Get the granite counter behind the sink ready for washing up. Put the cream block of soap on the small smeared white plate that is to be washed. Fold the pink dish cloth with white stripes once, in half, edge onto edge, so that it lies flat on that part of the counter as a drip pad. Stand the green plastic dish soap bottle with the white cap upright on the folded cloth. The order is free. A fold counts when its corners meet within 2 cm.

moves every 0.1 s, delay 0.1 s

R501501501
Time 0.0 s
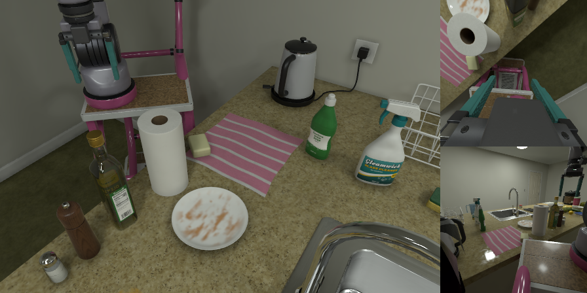C540 R424591424500600500402500482080e397490509

R508505504
R521512508500499500500
R534520513500498500500
R543526516500498500500
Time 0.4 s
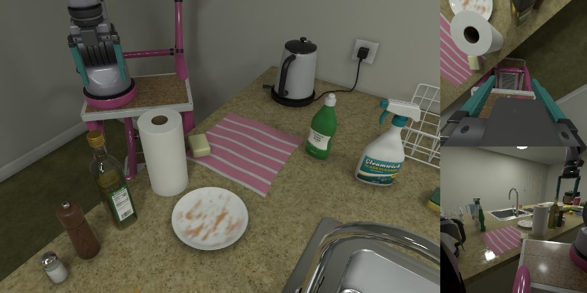C540 R429594426500600500402500481080e397490508

R547529517500498500500
R549531517500498500500
R548533517500498499500
R547535517500497499500
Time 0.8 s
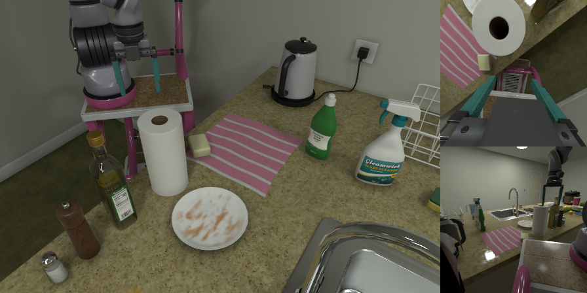C540 R451608434499600500402499478080e403489495

R545536516
R544537516500498499500
R543539515500498499500
R541541515500497499500
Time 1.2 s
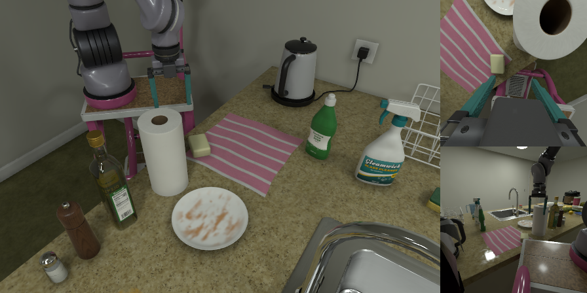C540 R470623440500600500403500475080e414490477

R535546513
R526550510499498499500
R516547506499498500500
R507538503
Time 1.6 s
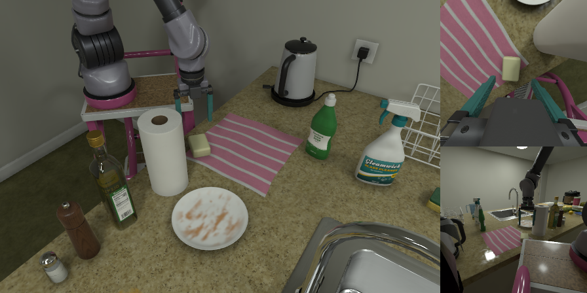C540 R481641444500600500404500472080e428496463

R502524501500499499500
R500511501
hold
hold
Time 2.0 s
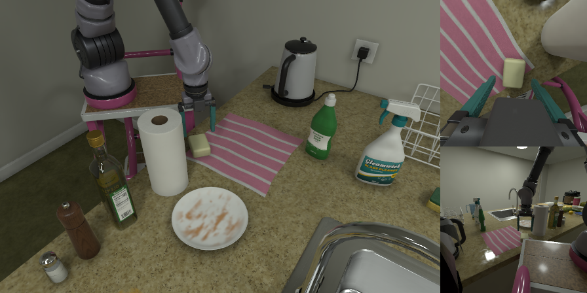C540 R482649445500600500404500471080e438501457

R499502501
R499511503
R499521505500501500500
R500526504
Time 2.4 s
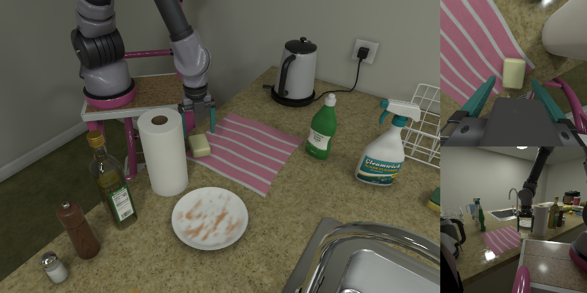C540 R482652445500600500404500471080e439502456

R500526502
R500525501
R500522501
R500513501
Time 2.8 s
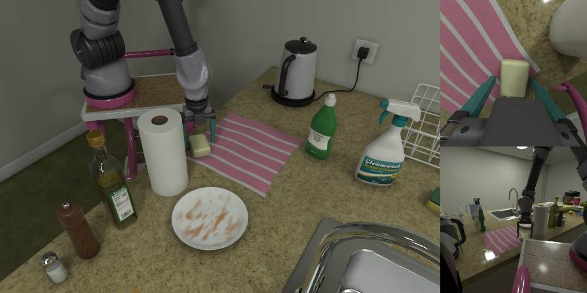C540 R482663446500600500404500472080e449508453

hold
hold
R499501501500500500474
hold
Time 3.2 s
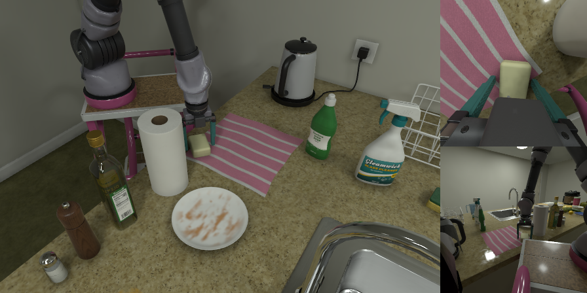C540 R482665446500600500404500472080e452510453

hold
R500500500
hold
hold
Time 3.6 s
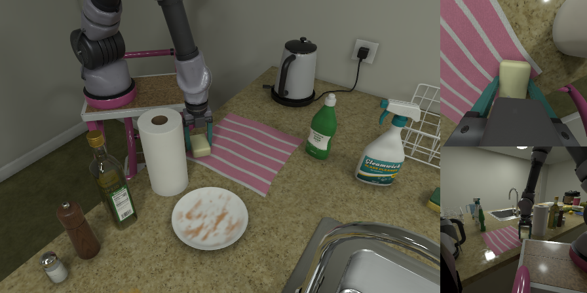C540 R482665446500600500404500472060e452510453

R500500501500500500493
R500500501500500500504
hold
hold
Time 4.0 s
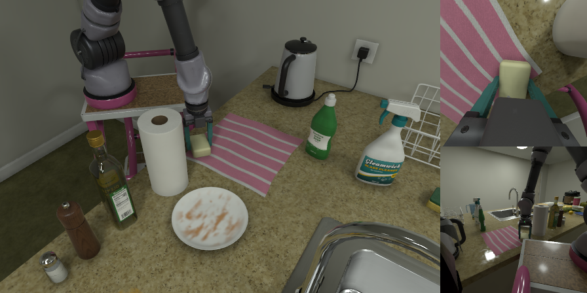C540 R482665446500600500404500472060e452510452

hold
hold
hold
hold
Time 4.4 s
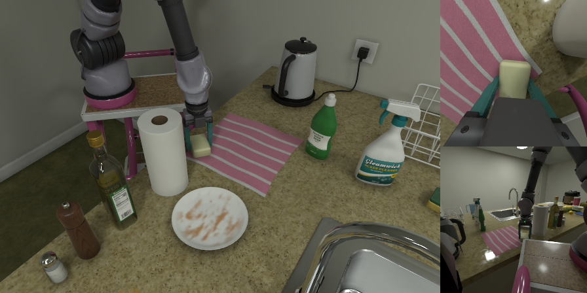C540 R482665446500600500404500472060e452510452

hold
hold
hold
hold
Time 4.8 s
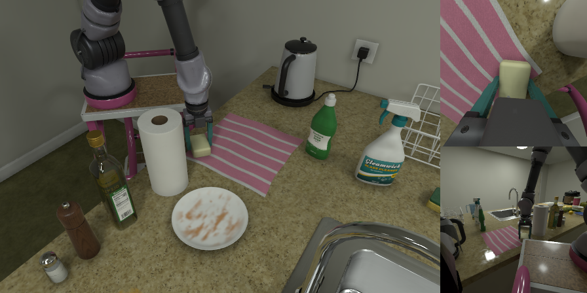C540 R482665446500600500404500472060e452510452

R500501502
hold
hold
hold
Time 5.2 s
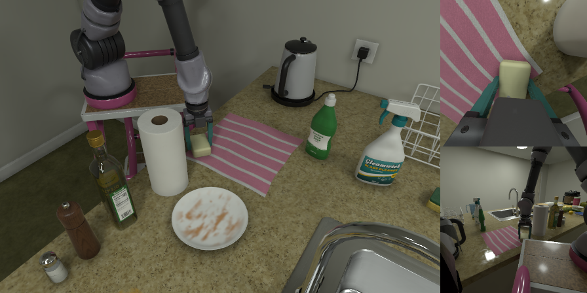C540 R482665446500600500404500472060e452510453

R499485501500502500500
R500468500500506500500
R506456494499515500500
R513456485500523500500
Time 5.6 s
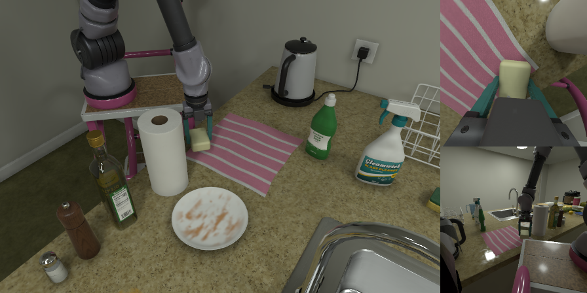C540 R483654445500600500402500482060e442503457

R524471472500526500500
R534489460500525500500
R538500454500524500500
R535501451500525500500
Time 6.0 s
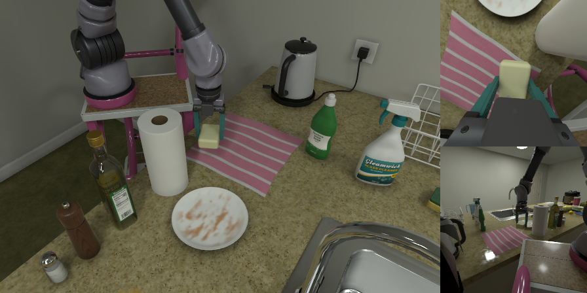C540 R494646432500600500401500514060e441503456

R527501448499526500500
R518500445499526500500e511517478
R506500442499526499500
R495500441499526499500
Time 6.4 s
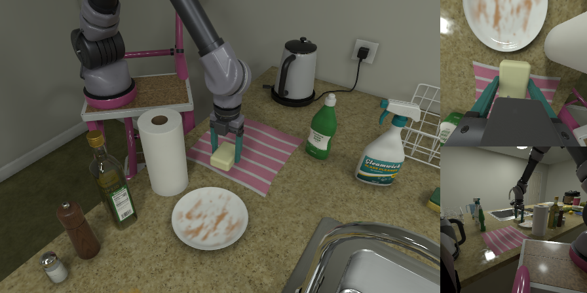C540 R504646406500600500416499554060e449513444

R485500443499526500500
R479501445500525500500
R478507448500524500500
R479514453499523500500
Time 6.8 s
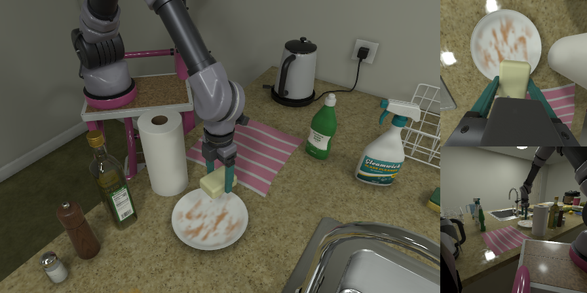C540 R498647385500600501438499579060e449517437

R486522470499517500500
R493525487499510500500
R499517498499505500500
R500506501
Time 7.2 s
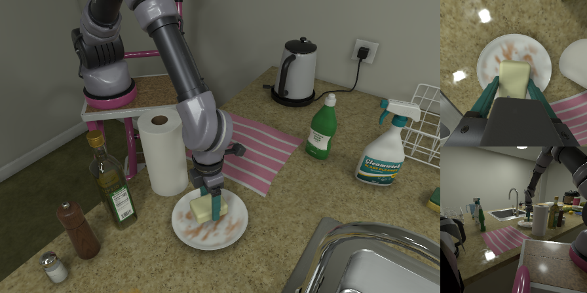C540 R493656374500600500457500590060e451524429

hold
hold
hold
hold
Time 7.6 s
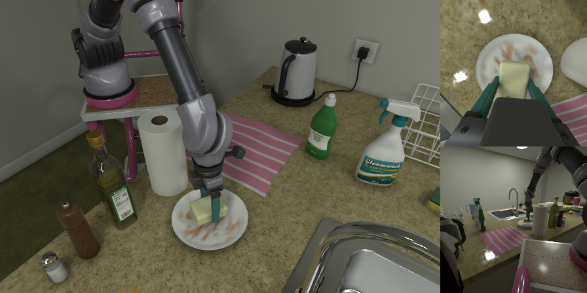C540 R493656374500600500458500591060e452525429

hold
hold
R500510502
R499519502
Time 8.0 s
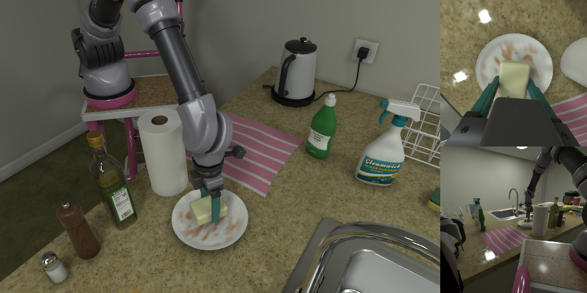C540 R493657374500600500457500590060e452525429

R499520502
R500514501500500500520
R500507501
R500502501
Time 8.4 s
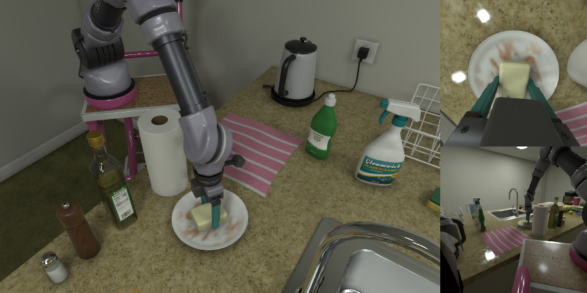C540 R493664374500600500457500590060e454529426

hold
hold
hold
hold
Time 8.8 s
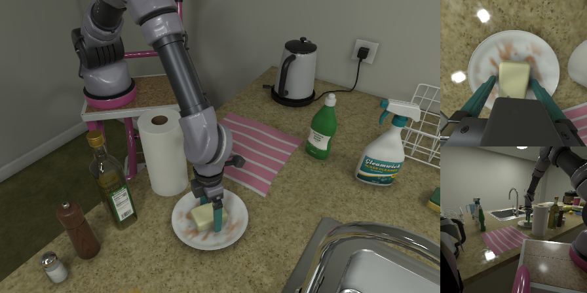C540 R493664374500600500457500590080e454529426

hold
hold
hold
R499501500
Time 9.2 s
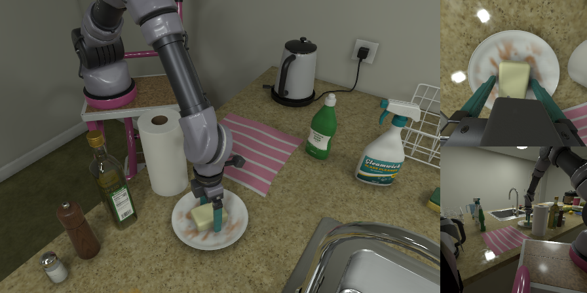C540 R493664374500600500457500590080e454529426

hold
hold
R499500501
hold
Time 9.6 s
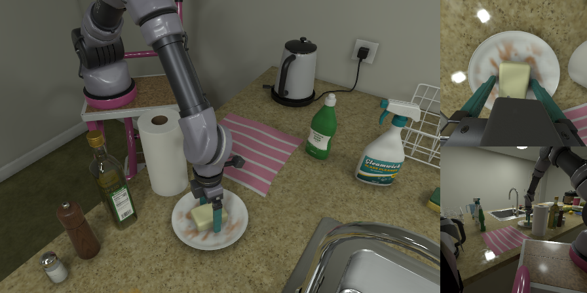C540 R493664374500600500457500590080e454529426

R500497501
R500484501500499500500
R501469503500497500497
R506462513499488501500
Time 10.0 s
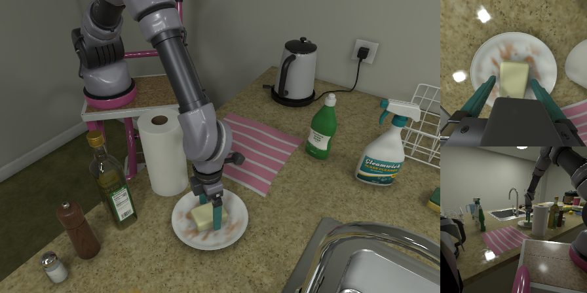C540 R493657374500600500456500590080e452525429

R512465526499478502500e490475523
R520479540498474502500
R525494549498475502500
R528501556498475502486
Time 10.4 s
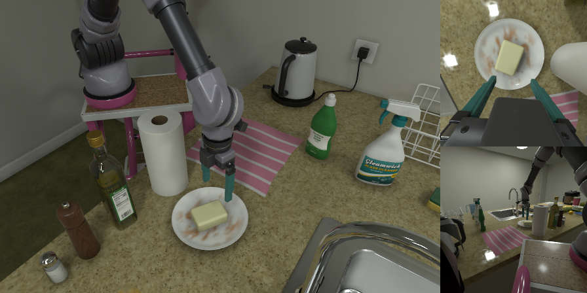C540 R499648387498600497431501573077e450518436

R525501557498475502479
R516501559498474502500
R506501560498473502492
R491501559498473501500
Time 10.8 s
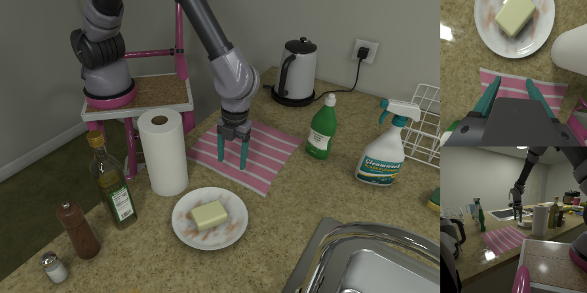C540 R508648411497600493409500542048e454514448

R478502556498473500493
R466503549498473500500
R457505542497474501492
R450509529498478501500
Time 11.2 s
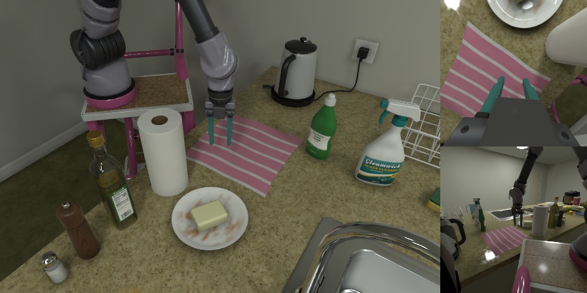C540 R497649433500599489400501503033e450506459

R448513518498482500497
R455514506499487500500
R466512500500492500500
R481508497500496500500
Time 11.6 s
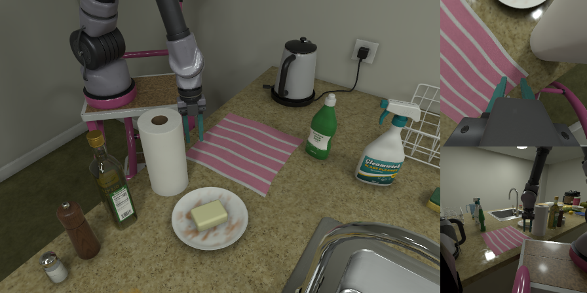C540 R478654439503599486402500479030e444501465

hold
R500501501
hold
hold
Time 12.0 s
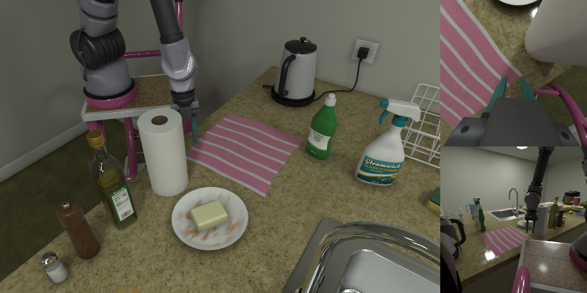C540 R474655438504599487403501477030e444501464

hold
hold
hold
hold
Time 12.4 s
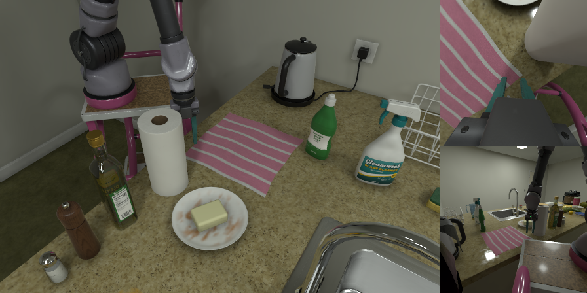C540 R474655438504599487403500477030e444501464

R501515499
R501528498
R501529498
R500522500
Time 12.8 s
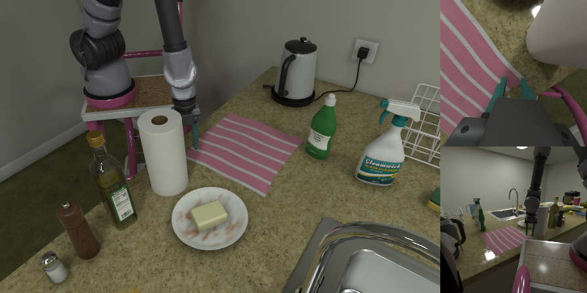C540 R475662437503599487403500477030e451505464

R500517501
R500512501
R499507500
hold
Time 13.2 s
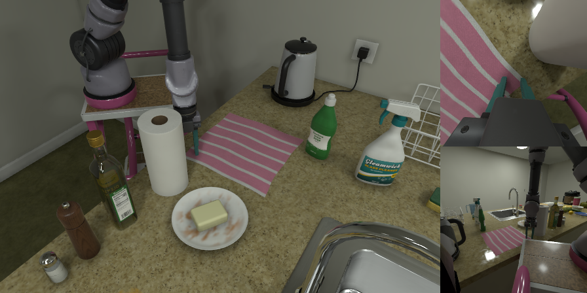C540 R475667437503599487403500477030e460510464

hold
hold
R500503499
hold
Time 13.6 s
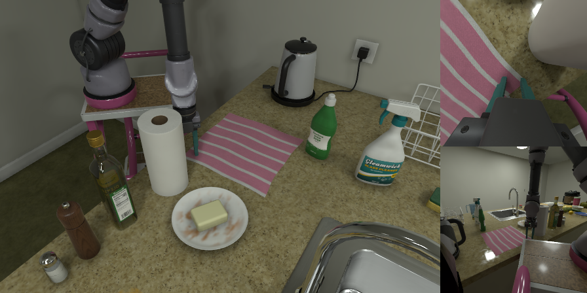C540 R475667437504599487403501477030e460510464

R500502500
hold
hold
hold
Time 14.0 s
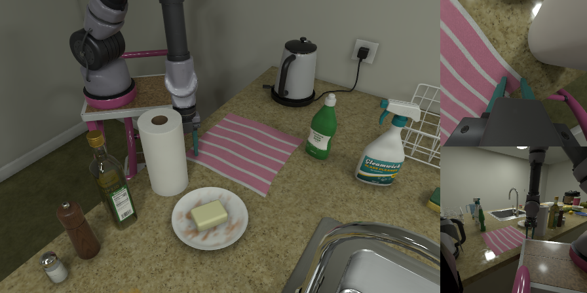C540 R475667437503599487403500477030e460510464

R500504501
R500505501
hold
hold
